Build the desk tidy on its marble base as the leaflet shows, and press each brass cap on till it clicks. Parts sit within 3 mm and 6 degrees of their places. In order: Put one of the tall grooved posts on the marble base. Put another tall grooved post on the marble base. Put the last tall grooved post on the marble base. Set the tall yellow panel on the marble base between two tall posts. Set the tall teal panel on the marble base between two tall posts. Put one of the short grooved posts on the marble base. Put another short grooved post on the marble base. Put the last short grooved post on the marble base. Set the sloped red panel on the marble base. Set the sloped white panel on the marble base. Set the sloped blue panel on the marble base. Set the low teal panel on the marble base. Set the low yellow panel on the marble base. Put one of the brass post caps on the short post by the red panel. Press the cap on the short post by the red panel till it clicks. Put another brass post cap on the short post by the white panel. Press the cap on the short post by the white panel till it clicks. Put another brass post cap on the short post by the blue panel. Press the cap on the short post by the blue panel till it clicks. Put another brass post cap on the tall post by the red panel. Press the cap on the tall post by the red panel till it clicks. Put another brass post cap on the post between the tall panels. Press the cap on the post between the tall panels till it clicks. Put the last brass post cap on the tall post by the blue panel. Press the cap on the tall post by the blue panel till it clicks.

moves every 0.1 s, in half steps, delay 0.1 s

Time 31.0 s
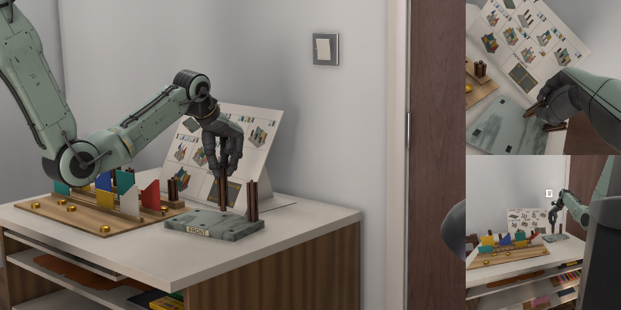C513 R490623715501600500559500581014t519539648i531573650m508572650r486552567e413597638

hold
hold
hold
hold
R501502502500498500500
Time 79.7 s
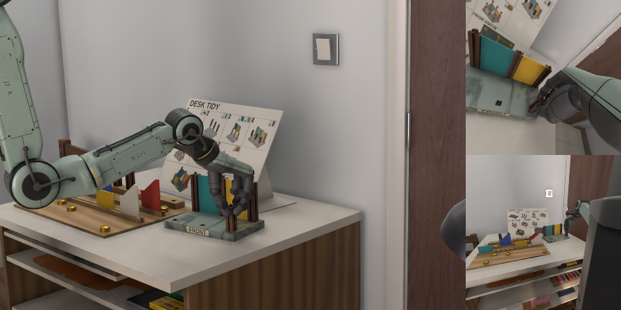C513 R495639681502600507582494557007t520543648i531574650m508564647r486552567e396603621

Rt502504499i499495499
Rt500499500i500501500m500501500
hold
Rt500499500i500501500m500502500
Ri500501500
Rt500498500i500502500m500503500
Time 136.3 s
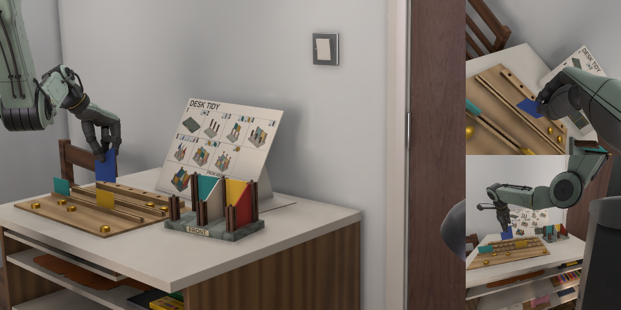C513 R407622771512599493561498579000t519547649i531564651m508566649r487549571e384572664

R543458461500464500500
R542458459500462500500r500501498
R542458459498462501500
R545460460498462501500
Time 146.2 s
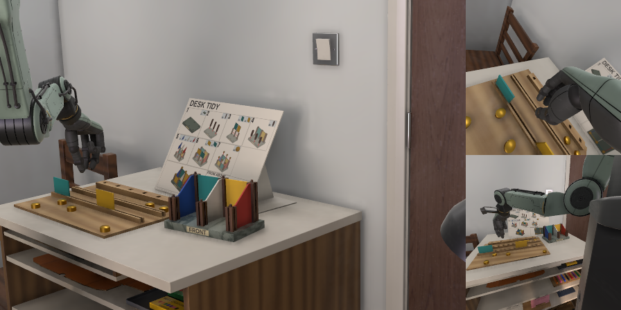C513 R390629770504600502541496591015t519539648i531573650m508573650r487548579e383576653

R429510549501536504500
R436512545499532502500
R451514533499524502500
R465512522501516502500
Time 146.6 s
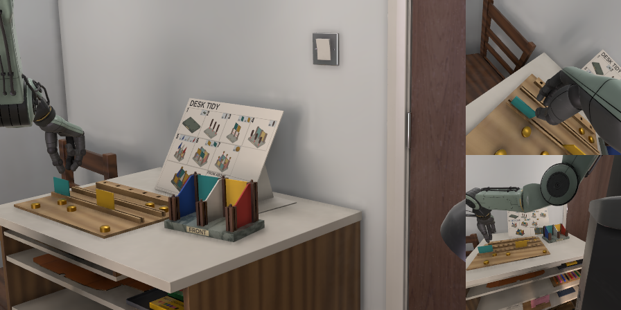C513 R375631780502600501564498577015t519539648i531573650m508573650r487548579e374568669

R482512511501510502500
R493508506
hold
hold
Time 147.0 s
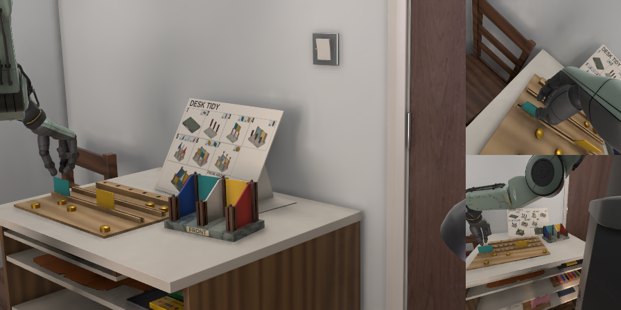C513 R370634784501600501570498571015t519539648i531573650m508573650r487548579e370563676

R499500498
hold
hold
hold
R502510499
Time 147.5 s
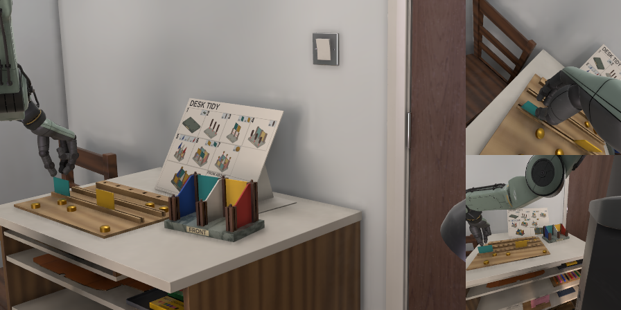C513 R370634784501600501570498571015t519539648i531573650m508573650r487548579e370563676

R502520499
R501528498
R501532498t500501500i500498500m500499500
R501526498t500504500i500495500m500495500
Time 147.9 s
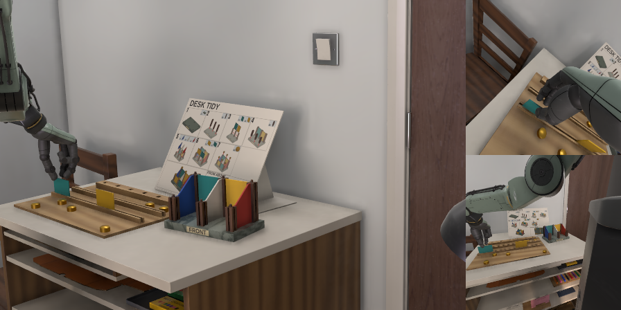C513 R370638783501600501570499571015t519539648i531573650m508573650r487548579e370562676

R500516500i500494500
Rt500504500i500494500m500495500
Rt500504500i500494500m500495500
Ri500494500m500495500
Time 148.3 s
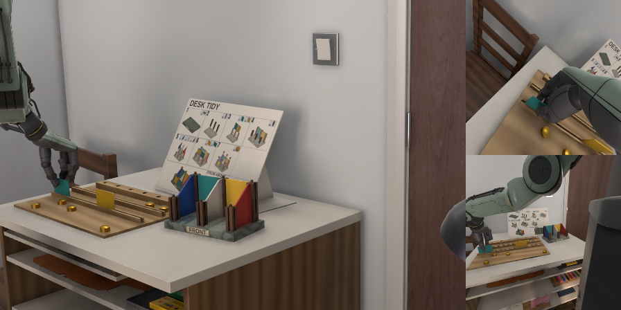C513 R370642783501600501570499571005t519543648i531567650m508568650r487548579e370561677

R500500500t500501500i500497499m500495500
Rt501504499i499497499m500499499
Rt501511496i498495497m500498497r500500497
Rt502516495i498493497m500496497r500500496
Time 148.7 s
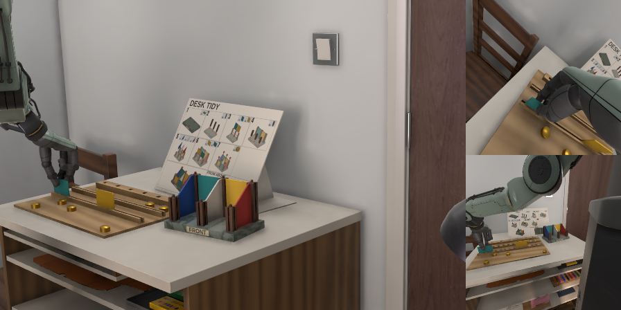C513 R370642783501600501570498571001t519544649i532564650m508564650r487548579e370561678

Rt502514495i498492497
R500498500i498491497m499494498r500500497
R500488500t501513496r500500497
R499474498r500500497
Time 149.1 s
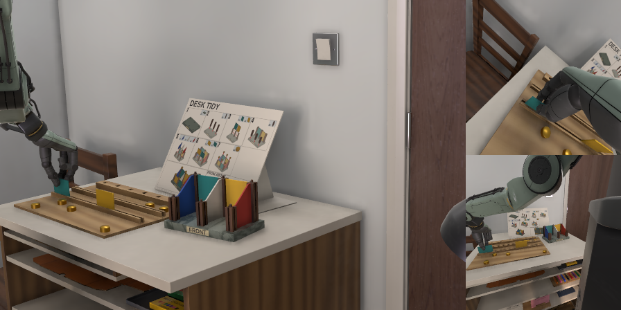C513 R370642783501600501570498571000t520546648i531565650m508565649r487548575e370561678

R501456498r500501497
R505442495r500501497
R515436487
R529440477m500494497r500501497
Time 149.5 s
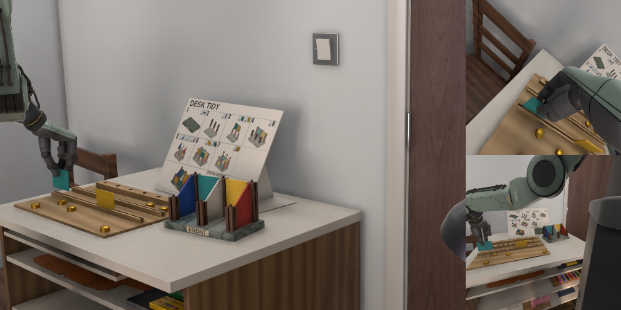C513 R370633783501600501570498571000t519546648i531564650m507564650r487549571e371564674

R547456462500498500500
R562474449
R574488439500496500500r500502499
R578492436
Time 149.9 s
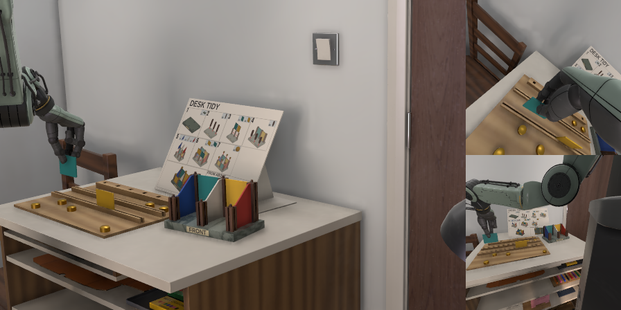C513 R380623775501600502569498572000t519546648i531564650m508564650r487550568e376571665

R581496433498498499500
R583496433498496499500
R586496430
R586496430500498500500
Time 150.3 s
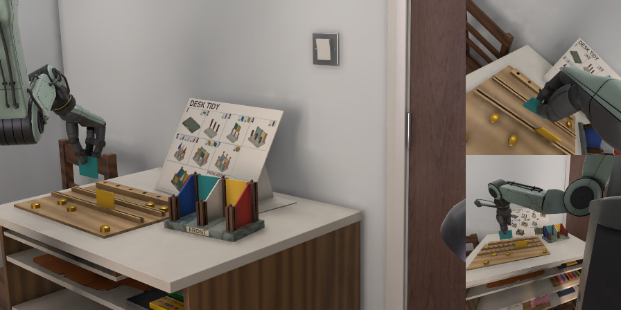C513 R397622761501600502567498574000t519546648i531564650m508564650r487552568e383578650

R586496430500496500500
R584496430
R585496432499498498500
R585496432499498498500
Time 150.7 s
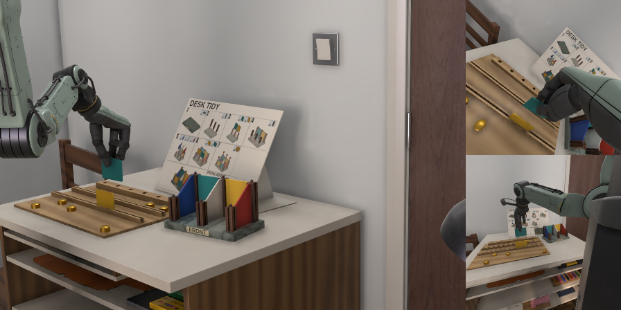C513 R417620745501600502565498576000t519546648i531564650m508564650r487552568e388582635

R584496430499496498500
R584494430
R586494430498498499500
R585496432498496499500
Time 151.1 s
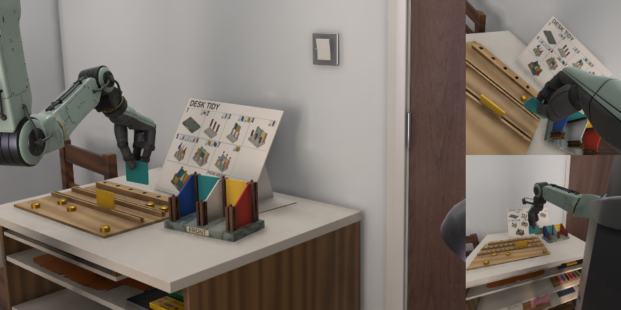C513 R435619730501600502563497578000t519546648i531564650m508564650r487552568e388583625

R585496432
R585494432500498500500
R581494433500498500500
R579496434499498498500
